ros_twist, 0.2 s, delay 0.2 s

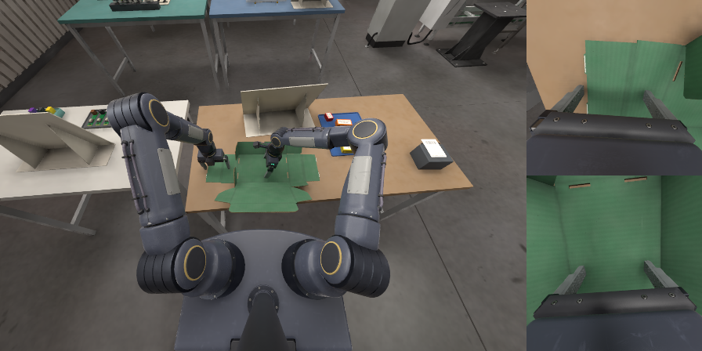R 527 -14 17, 0 26 -96, 100 1 0, 108. L 523 238 17, 0 -4 -100, 2 -100 4, 110. Base. Head 0 60. Camera 39 1 776, 50 0 -87, 0 -100 0

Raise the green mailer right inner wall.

right_twist: {linear: {x: 0.000, y: 0.000, z: 0.000}, angular: {x: 0.00, y: 0.00, z: 0.00}}
right_gripper: {position: 0.108}
left_twist: {linear: {x: 0.002, y: -0.014, z: 0.006}, angular: {x: 0.00, y: 0.00, z: 0.00}}
left_gripper: {position: 0.110}
cmd_vel: {linear: {x: 0.000, y: 0.000}, angular: {z: 0.00}}
head: {pan: 0.00, tilt: 0.00}
